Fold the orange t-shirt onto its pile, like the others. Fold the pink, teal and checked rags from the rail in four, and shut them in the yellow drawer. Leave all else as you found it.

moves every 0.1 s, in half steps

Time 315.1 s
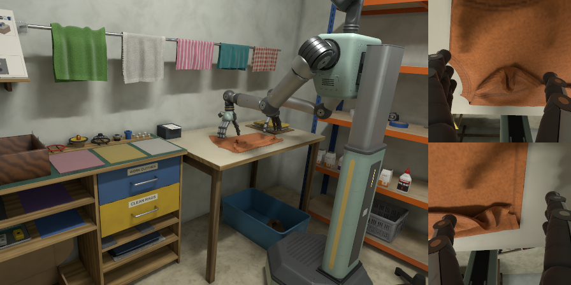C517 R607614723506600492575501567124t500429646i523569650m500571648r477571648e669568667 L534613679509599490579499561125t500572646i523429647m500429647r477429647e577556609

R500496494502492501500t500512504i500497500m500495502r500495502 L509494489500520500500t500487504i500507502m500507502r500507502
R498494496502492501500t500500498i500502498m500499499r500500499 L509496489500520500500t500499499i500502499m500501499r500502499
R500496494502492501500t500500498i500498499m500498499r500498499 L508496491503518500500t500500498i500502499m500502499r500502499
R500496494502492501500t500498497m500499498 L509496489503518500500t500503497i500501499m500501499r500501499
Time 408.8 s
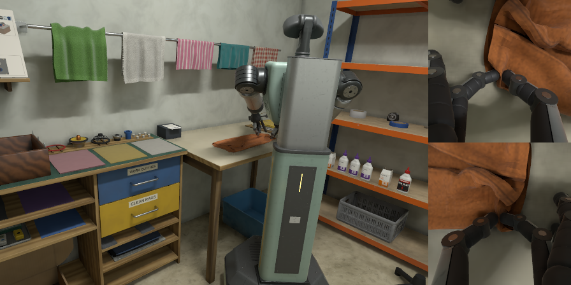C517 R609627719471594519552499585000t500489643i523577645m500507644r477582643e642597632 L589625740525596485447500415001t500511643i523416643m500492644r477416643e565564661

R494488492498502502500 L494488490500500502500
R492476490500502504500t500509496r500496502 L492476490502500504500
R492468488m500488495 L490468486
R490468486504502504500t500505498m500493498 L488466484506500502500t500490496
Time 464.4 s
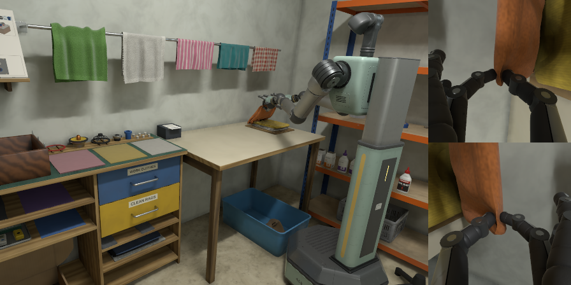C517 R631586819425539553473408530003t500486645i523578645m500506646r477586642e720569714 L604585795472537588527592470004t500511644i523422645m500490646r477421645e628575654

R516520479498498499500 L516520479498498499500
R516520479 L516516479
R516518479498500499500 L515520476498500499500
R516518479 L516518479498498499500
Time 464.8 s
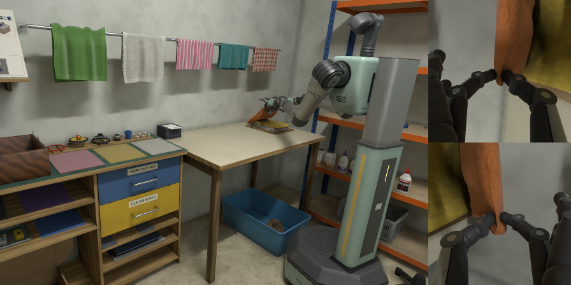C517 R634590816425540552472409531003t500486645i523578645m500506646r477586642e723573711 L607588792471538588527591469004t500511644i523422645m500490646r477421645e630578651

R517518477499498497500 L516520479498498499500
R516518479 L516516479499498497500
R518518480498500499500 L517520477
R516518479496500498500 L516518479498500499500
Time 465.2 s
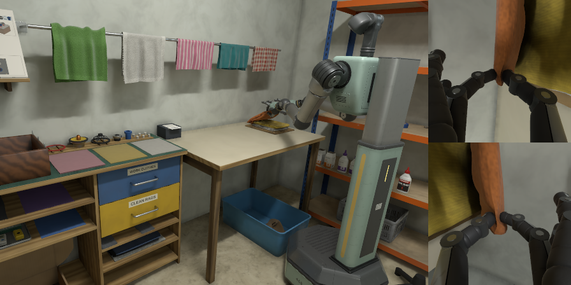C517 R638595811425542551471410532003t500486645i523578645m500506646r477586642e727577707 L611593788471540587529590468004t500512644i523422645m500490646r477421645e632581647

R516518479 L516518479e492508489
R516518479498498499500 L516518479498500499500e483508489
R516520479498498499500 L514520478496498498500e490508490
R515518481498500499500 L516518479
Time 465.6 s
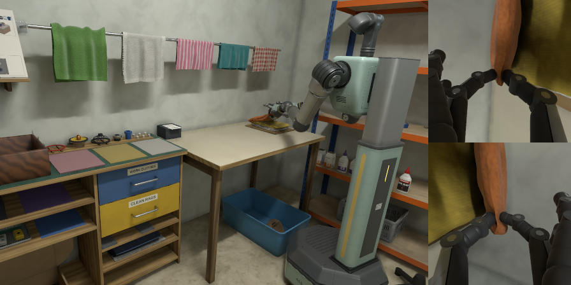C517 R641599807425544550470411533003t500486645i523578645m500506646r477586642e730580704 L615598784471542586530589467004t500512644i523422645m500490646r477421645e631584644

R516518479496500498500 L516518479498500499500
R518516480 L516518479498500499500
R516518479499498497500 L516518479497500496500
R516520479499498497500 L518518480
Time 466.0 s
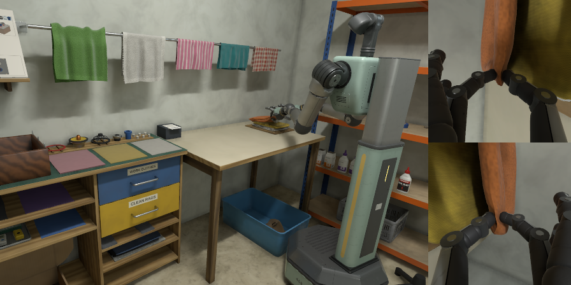C517 R645604803425545549469411534003t500486645i523578645m500506646r477586642e733583701 L618602780471544585531588465004t500512644i523422645m500490646r477421645e633586640

R518518480496500498500 L516518479498498499500e496506491
R518518480 L516520479498498499500e484504491
R516518479498498499500 L513518480498498499500e489504492
R516518479499498497500 L516520479496500498500
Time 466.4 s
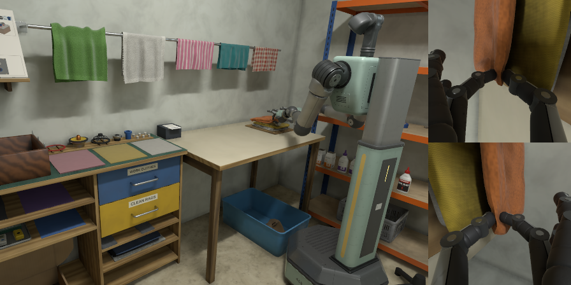C517 R648608799425547547468412536003t500486645i523578645m500506646r477586642e736586698 L622607776470545584532588464004t500512645i523422645m500490646r477421645e631588638

R516518479497500496500 L518518480
R516518479496500498500 L518518480496500498500
R516518479 L516518479
R515518481498498499500 L513516480499498497500
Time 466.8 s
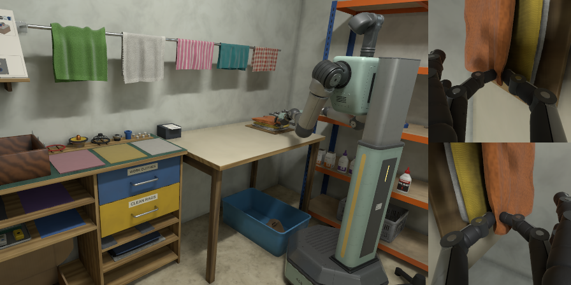C517 R653613795426549546466414537002t500486645i523578645m500506646r477586642e739588694 L626611771471547583534586463004t500511644i523422645m500490646r477421645e633589635

R513514484496498498500 L512516482t500494497m500510496
R510514485t500507498m500490496 L510516485496500498500t500493497m500513495
R508514489t500508497m500487494 L508516489t500492496m500516493
R504510493499500497500t500509496m500485493 L505512491t500491496m500518492
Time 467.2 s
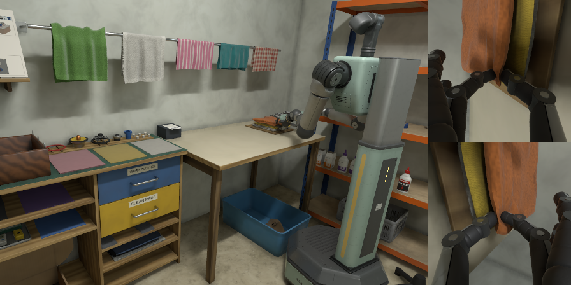C517 R655615793426550545466414538002t500488644i523578645m500508646r477586642e741589692 L628613769471548583535586462003t500509644i523422645m500489646r477421645e634590633

R502506496t500510495m500482491 Lt500490495m500520490
Rt500511495m500480490 Lt500489494m500522489
Rt500513494m500478488
hold
R502502496 L500506496
R504502493 L502504492
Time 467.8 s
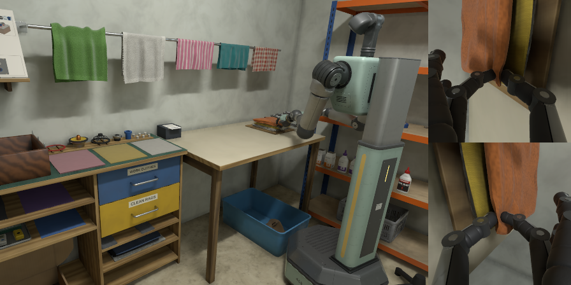C517 R655615792426550545465414538002t500488644i523578645m500508646r477586642e741589692 L628614769471549583535586462003t500509644i523422645m500489646r477421645e634591633

R508500490 L506502489t500489495
R508496489 L507500488
R505492491t500512494i500501499m500479489r500503498 L506496489t500490495i500499499m500521490r500500499
R499488497t500506497i500509495m500488494r500504497 L500492496t500495497i500492495m500513494r500492496
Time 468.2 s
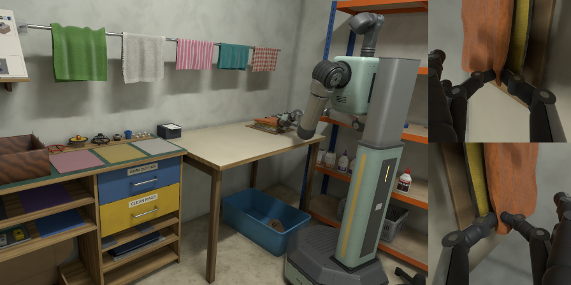C517 R656615791426551545465415539002t500488644i523578645m500507646r477587641e742590691 L630613767471549582535585461003t500509644i523422645m500489646r477422645e635591631

R498486499t500501499i500519489m500498498r500511492 L496490498t500502500i500486492m500504499r500483490
R502488496t500495501i500518489m500508501r500516487 L500490496t500509501i500482489m500494501r500482488
R505490491t500498501i500513491m500506501r500515488 L505490491t500505501i500483489m500496501r500484488
R509492487t500495501i500509492m500509501 L510494485t500509501i500488491m500493501
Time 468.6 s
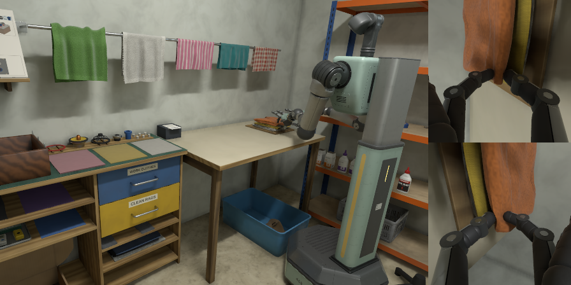C517 R657613790426551545465415539010t500485645i523598633m500513647r477598633e743590691 L630611766471549582535585461012t500515644i523402633m500485647r477401632e635591631

R511496483t500498500m500503500r500507494e500506487 L511496483t500506501m500498500
R511496483t500495500m500505500r500504496 L510496485t500509501m500496500
R509496484t500498500m500501500r500502498 L509498487m500499500r500499499
R509496487t500495500m500504500 L509498487m500496500
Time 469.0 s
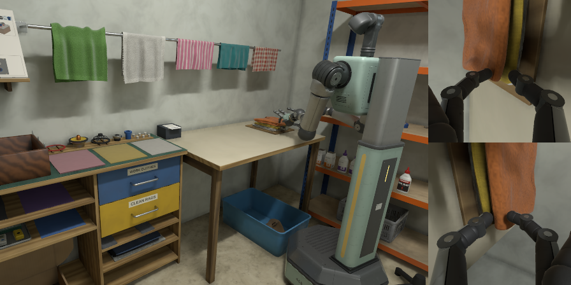C517 R659612787426551545465415539018t500481645i523602629m500518647r477603629e744591688 L633611764471549582535585461023t500522645i523398629m500482647r477398629e635592629

R509498487t500498500m500501500 L509498487t500501500m500498500
R509498487t500495500m500504500 L509496487t500501500m500496500
R509496484t500498500m500501500 L510496485m500498500
R509498484t500497500m500504500 L510496485t500501500m500497500
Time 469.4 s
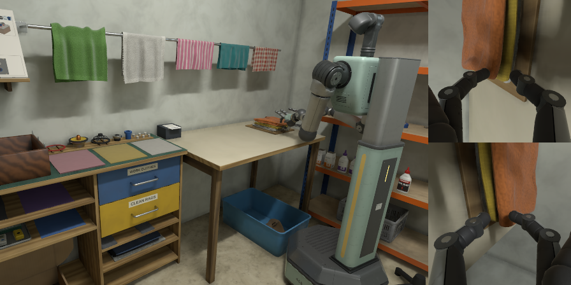C517 R661612785426551545465415539025t500478645i523602629m500520647r477603629e746592686 L635611762471549582535585461027t500523645i523398629m500479647r477398629e636593627

R509498487t500499500m500501500 L508498486
R510496490t500498500m500502500 L505498487t500501500
R510496490 L505496487
R508496490 L504494484
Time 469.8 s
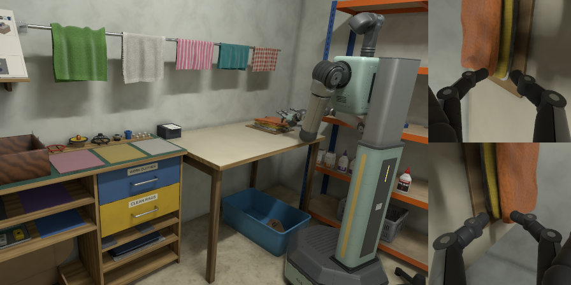C517 R664612783426551545465415539029t500476645i523602629m500522647r477603629e747593684 L636611759471549582535585461030t500524645i523398629m500477647r477398629e636594626

R509494491t500499500m500501500 L504494484t500501500
R510494490 L503494486
R510492490 L503494486
R511492492 L503494486
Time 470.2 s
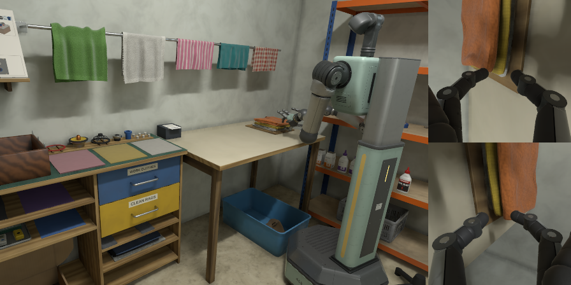C517 R665611781426551545465415539030t500475645i523602629m500523647r477603629e749593682 L637610756471549582535585461031t500525645i523398629m500477647r477398629e636594624

R511492492t500499500m500501500 L503492486m500499500
R511492492 L503492486
R511492492 L504490484
R513490493 L502490483
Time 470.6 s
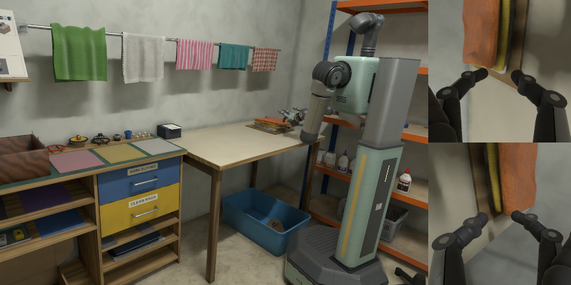C517 R668610780426551545465415539031t500475645i523602629m500524647r477603629e751593682 L638608753471549582535585461032t500525645i523398629m500476647r477398629e636595622

R513490493t500499500m500501500 L501490485t500501500
R513488493 L501490485
R512488495 L501490485e492502498
R514488496 L500488487
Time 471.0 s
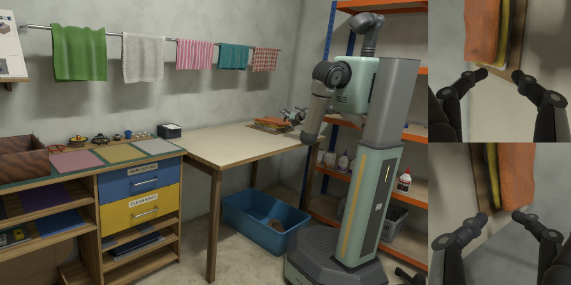C517 R671608779426551545465415539033t500474645i523602629m500525647r477603629e753593681 L639606750471549582535585461032t500526645i523398629m500476647r477398629e635596620

R514488496 L499486486m500499500
R512490495 L499488486
R511490497 L500490488
R508490498 L499492490
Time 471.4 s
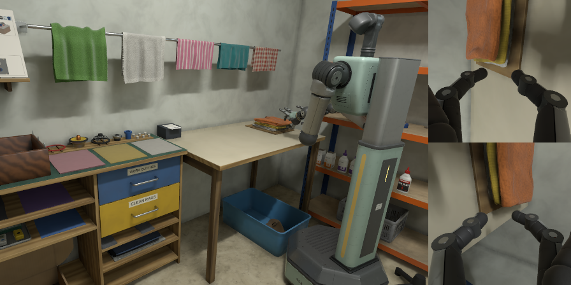C517 R674606779426551545465415539033t500474645i523602629m500525647r477603629e755593681 L639605748471549582535585461033t500526645i523398629m500475647r477398629e635596619

R505492498 L498494492
L498496495
hold
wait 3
R496498498
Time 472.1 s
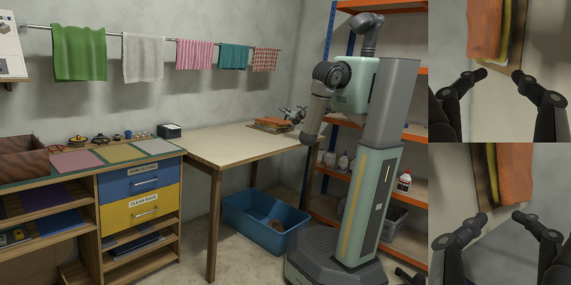C517 R674605779426551545465415539033t500474645i523602629m500525647r477603629e755592682 L638604747471549582535585461033t500526645i523398629m500475647r477398629e634596619

R496498500
hold
hold
hold
E504492
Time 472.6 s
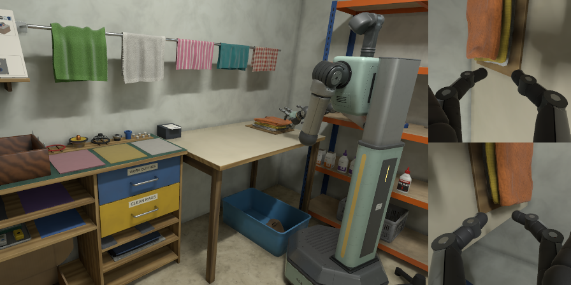C517 R674605779426551545465415539033t500474645i523602629m500525647r477603629e755592682 L638604747471549582535585461033t500526645i523398629m500475647r477398629e634596619

E514468
E528438
E538414
E539411
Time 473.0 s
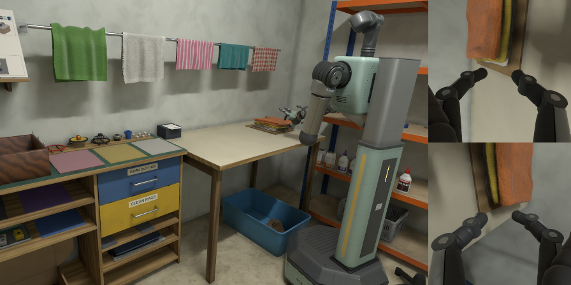C517 R674605779426551545465415539033t500474645i523602629m500525647r477603629e755592682 L638604747471549582535585461033t500526645i523398629m500475647r477398629e634596619

E531431
hold
hold
hold
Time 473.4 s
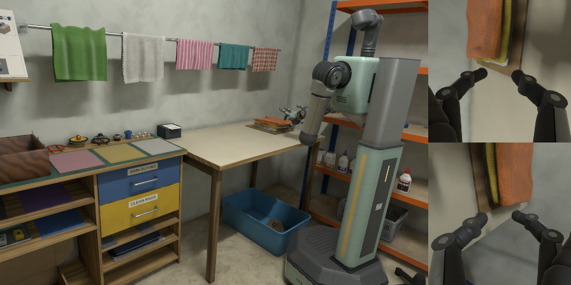C517 R674605779426551545465415539033t500474645i523602629m500525647r477603629e755592682 L638604747471549582535585461033t500526645i523398629m500475647r477398629e634596619

hold
hold
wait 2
B499504501
B496514505
